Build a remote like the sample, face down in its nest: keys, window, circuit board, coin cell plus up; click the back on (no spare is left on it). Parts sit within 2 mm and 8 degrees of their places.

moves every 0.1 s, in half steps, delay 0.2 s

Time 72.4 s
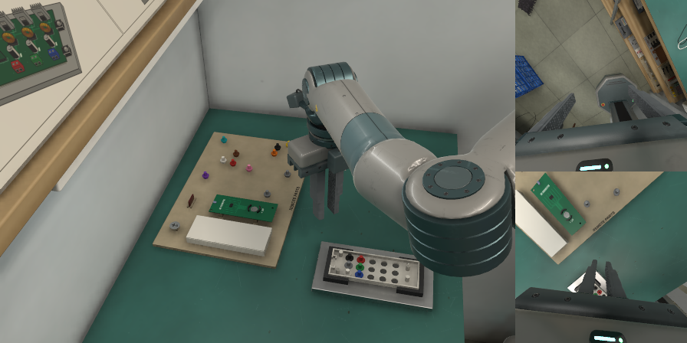C541 R521683438501600499590500544020e543605361 L649619292500600500424500565128e715561240

R452498628
R452498628
R451498627
R453498622
R457500610
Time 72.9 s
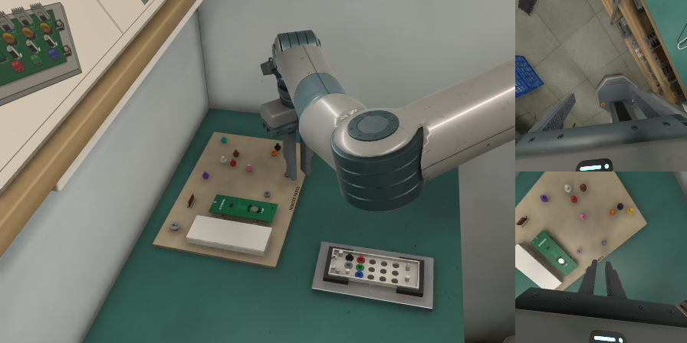C541 R511684463501600499590500544020e531607383 L649619292500600500424500565128e715561240

R467504591
R475508564
R485512539
R492512521
R498510508
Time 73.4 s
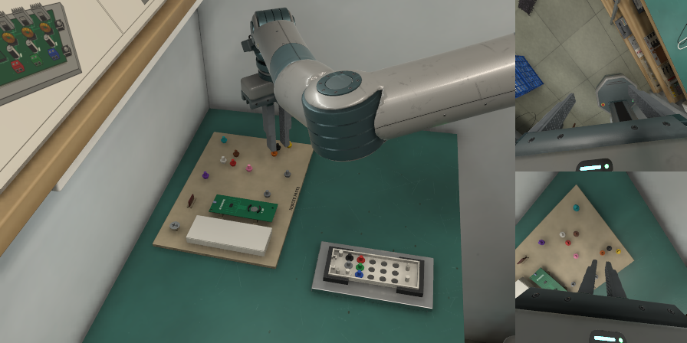C541 R502685486501600499590500544020e525608405 L649619292500600500424500565128e715562240

R501506503
R502504501
hold
hold
hold
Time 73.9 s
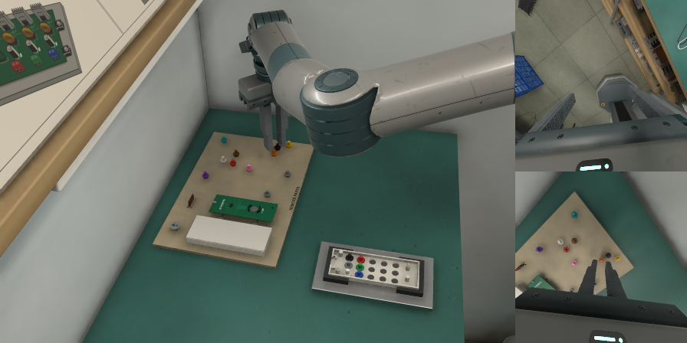C541 R501687488500600500590500544020e525609408 L649619292500600500424500565128e715562240

hold
hold
R503496499
R504496497
hold
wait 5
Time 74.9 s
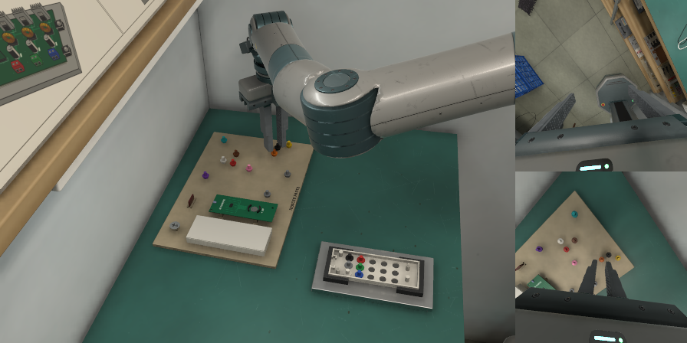C541 R501687488500600500590500544020e525609408 L649619292500600500424500565128e715562240

R504508502500500500496
R504516502
R504522502
R503518499
R503512499
R503506499
R502502501
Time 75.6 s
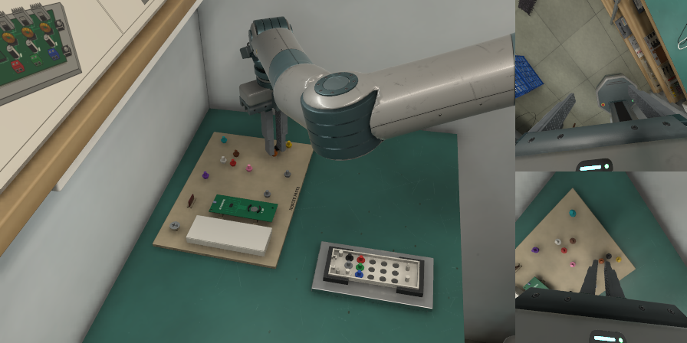C541 R501691488500600500590500544016e526611408 L649619292500600500424500565128e715562240

hold
hold
hold
R503498499500500500484
hold
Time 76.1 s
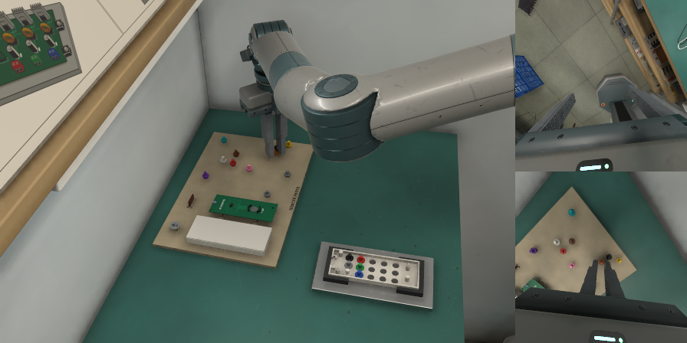C541 R501692488500600500590500544016e526611408 L649619292500600500424500565128e715562240

hold
hold
R502488501
R502472501
R511452487
R523436462
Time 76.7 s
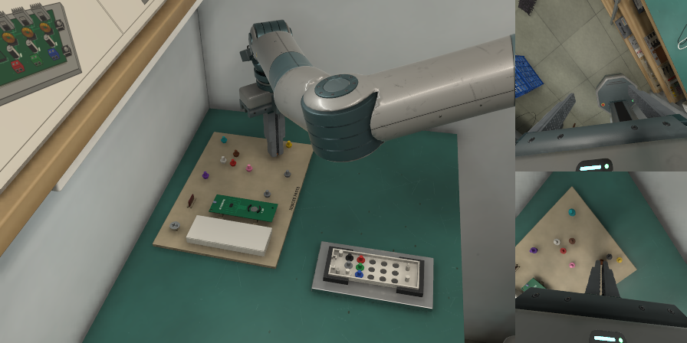C541 R501690488500600500590500544005e526611408 L649619292500600500424500565128e715562240

R539440430
R552458403e522486393
R562480388
R565494381
R566498379
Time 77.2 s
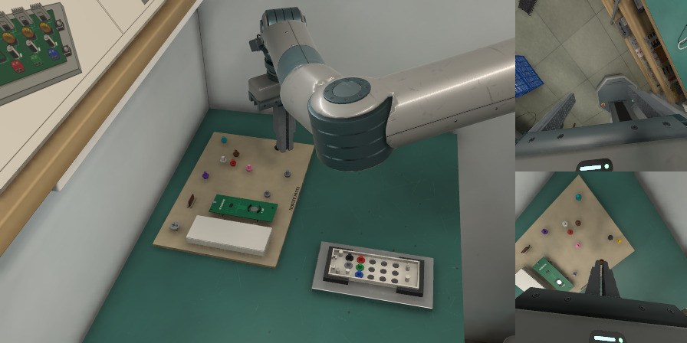C541 R509681473499600500590501544005e528606391 L649619292500600500424500565128e715562240

R567500377
R567500377
R567500377
R567500377
R569498378
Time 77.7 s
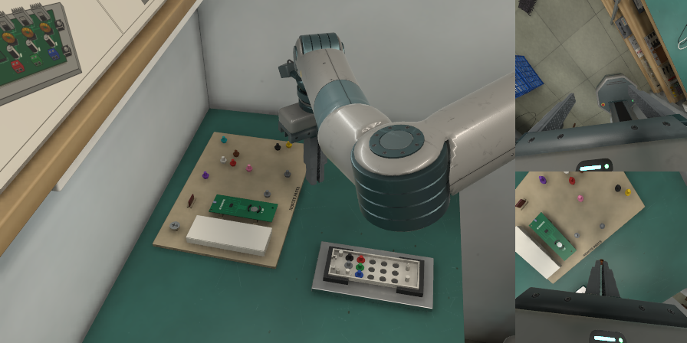C541 R522680447499600500590500544005e540604365 L649619292500600500424500565128e715562240

R566498379
R566498379
R564502384
R558506395
R547512418500498500500
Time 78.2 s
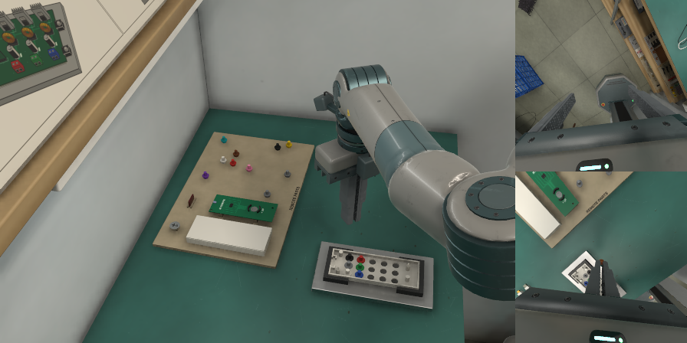C541 R536681420500600500590500544005e561602340 L649619292500600500424500565128e715561240

R531520446
R516524472
R505522489
R501516498
R501510503
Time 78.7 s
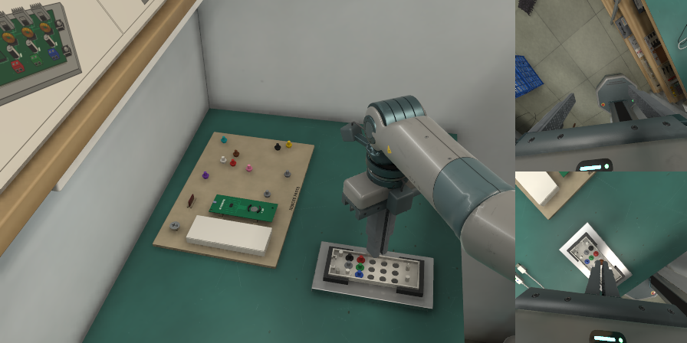C541 R543684408500600501589500545005e574604331 L649619292500600500424500565128e715561240

R501506503
hold
hold
hold
hold
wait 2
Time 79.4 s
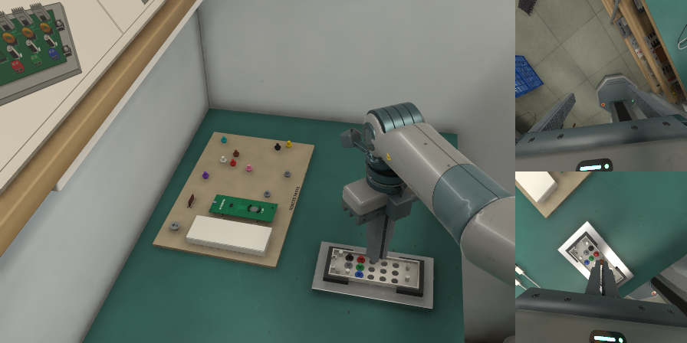C541 R543686408500600500589500545005e574605331 L649619292500600500424500565128e715562240

R500500504
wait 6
R500504500
R500508500
R500512500500502500500
R502512501
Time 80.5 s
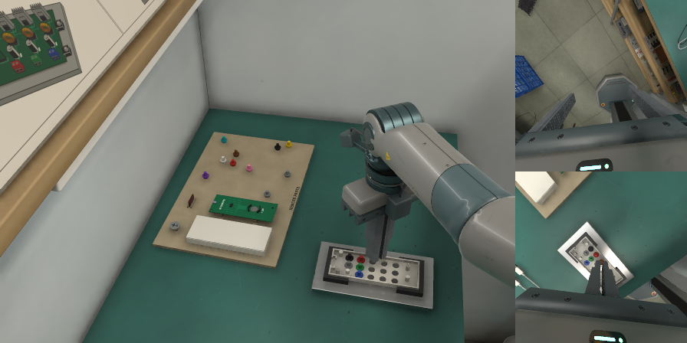C541 R543687409500600500589500545005e574605331 L649619292500600500424500565128e715562240

R501512503
R501512503
R501510503
hold
hold
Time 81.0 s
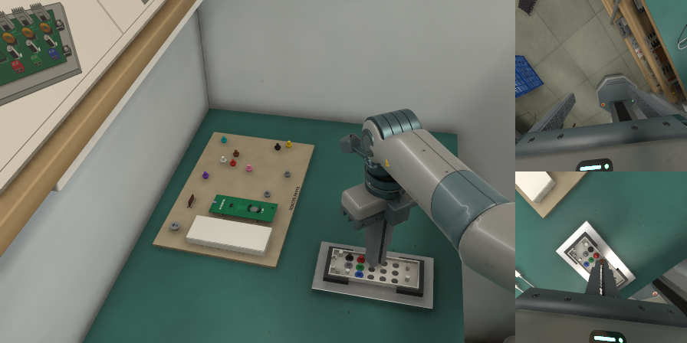C541 R543689408500600500590500544005e574607332 L649619292500600500424500565128e715562240

hold
R501500503498500499510
R501500503498500499505
hold
hold
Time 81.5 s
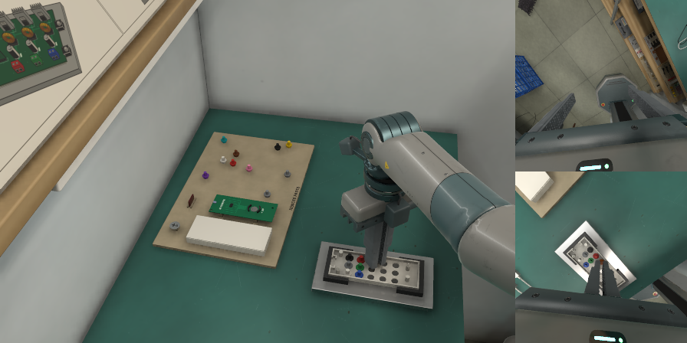C541 R543690409500600500590500544013e574608332 L649619292500600500424500565128e715562240

R500496500
R500484500
R497468505e495474497
R478462531500504500500e462470519
R456464563500506500500e430478543
R433478592500510500500e402492572
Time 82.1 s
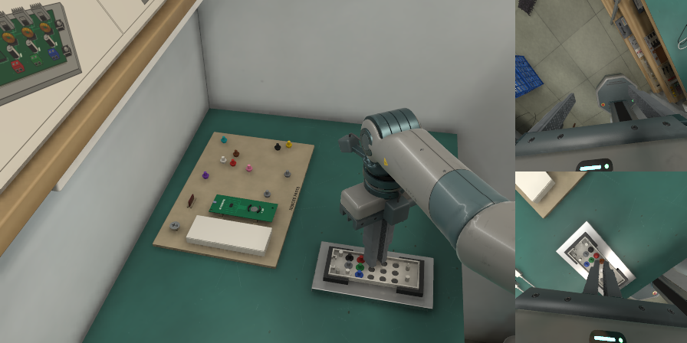C541 R542688409500600500590500544010e574606332 L649619292500600500424500565128e715562240

R423490607500510500510e395500586
R418496611500512500500e399510595
R418498611500512500500e407512599
R419496610501512503500e416506599
R421498610501512503500e422506604
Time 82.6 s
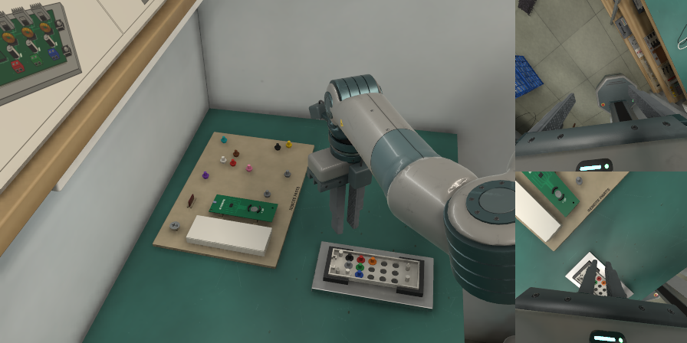C541 R527683428501600500593499537020e550604351 L649619292500600500424500565128e715561240

R419498610501512503500
R419498610502512501500
R419498610501510503500
R419498610501510503500
R419498610501512503500
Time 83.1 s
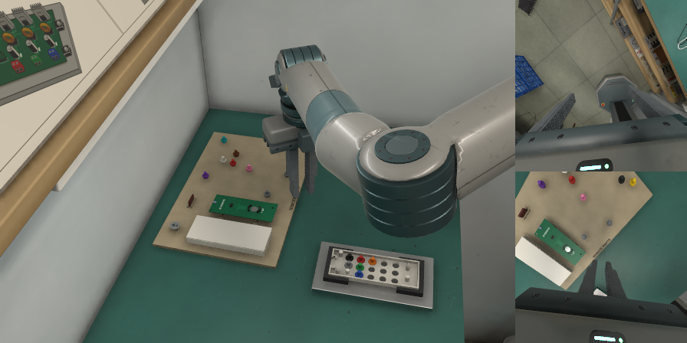C541 R510684452501600500596499529020e534605375 L649619292500600500424500565128e715562240

R419498610501512503500
R419498610501512503500
R420498608501512503500
R420498608501512503500
R421498606501510503500
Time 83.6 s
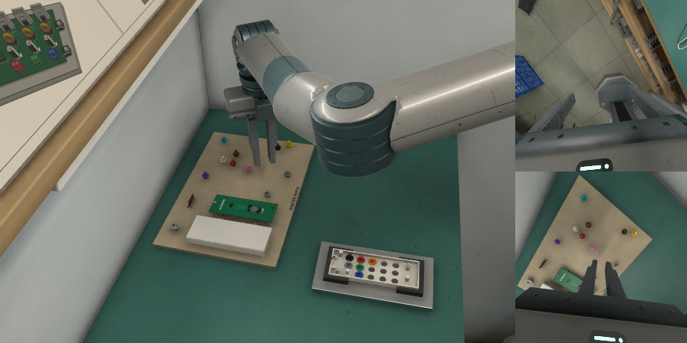C541 R492684476501600500598499521020e525605403 L649619292500600500424500565128e715562240

R427500598501510503500
R435504586500510504500
R451508563
R465512543500504504500
R480514522
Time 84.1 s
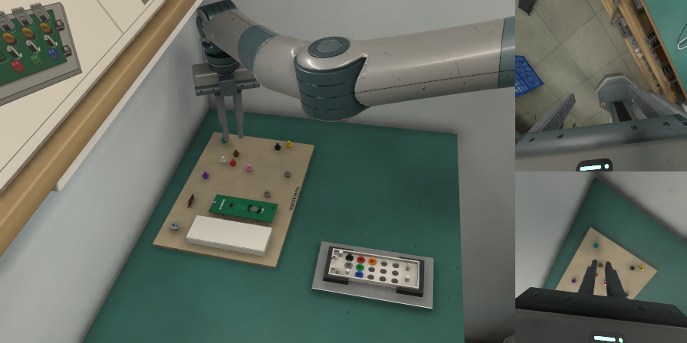C541 R476684498502600500599498513020e524605431 L649619292500600500424500565128e715562240

R491512509501502503500
R498508504
R500506500
hold
hold
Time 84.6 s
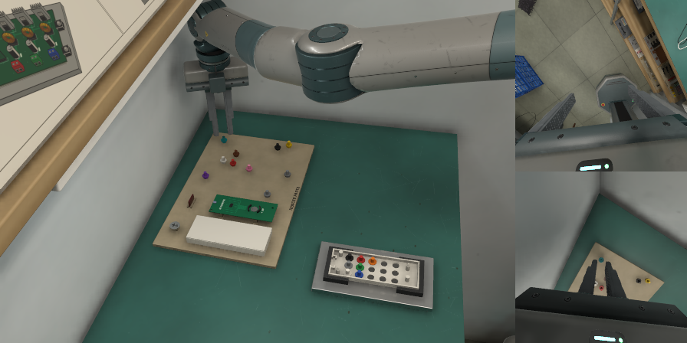C541 R473687502500600500599500511020e525607436 L649619292500600500424500565128e715562240

hold
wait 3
R504496497
hold
hold
R503496499
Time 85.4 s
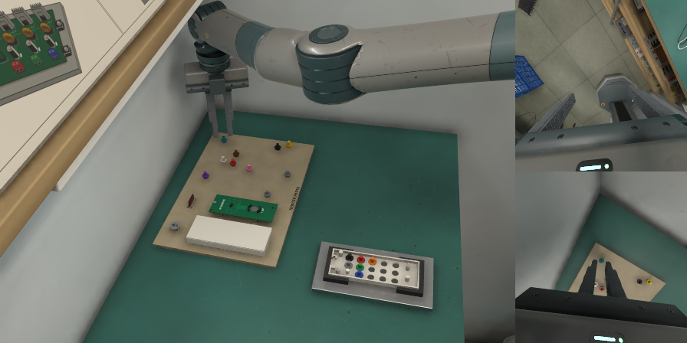C541 R473688502500600500599500511020e525607436 L649619292500600500424500565128e715562240

hold
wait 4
R503506499500500500496
R503516499
R504522500
R504518502
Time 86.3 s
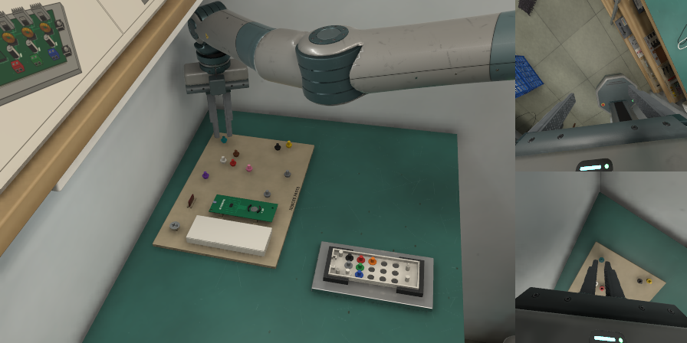C541 R472689501500600500599500511016e525608436 L649619292500600500424500565128e715562240

R504512500
R503506499
hold
hold
hold
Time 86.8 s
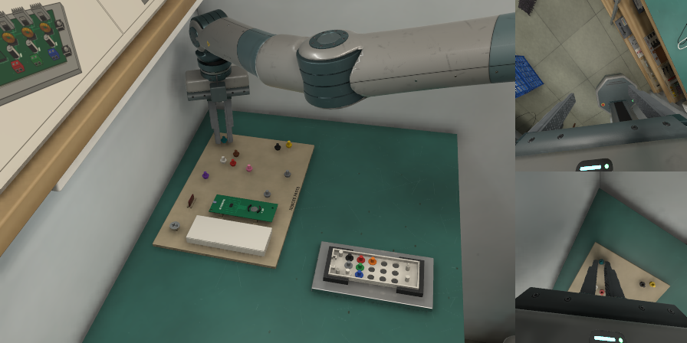C541 R473692501500600500599500511016e525609437 L649619292500600500424500565128e715562240

R502498501500500500484
hold
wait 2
R504494500
R504482500
R506464496
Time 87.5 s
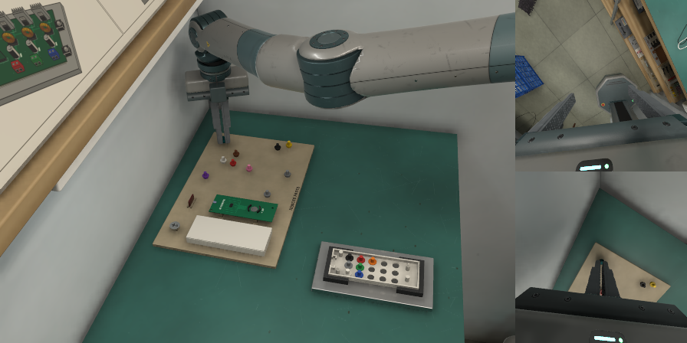C541 R473692501500600500599500511005e526609437 L649619292500600500424500565128e715562240

R517444479500498500500
R533434456500494500500e488476425
R553446428500492500500
R568468407500490500500
R576488395499490497500
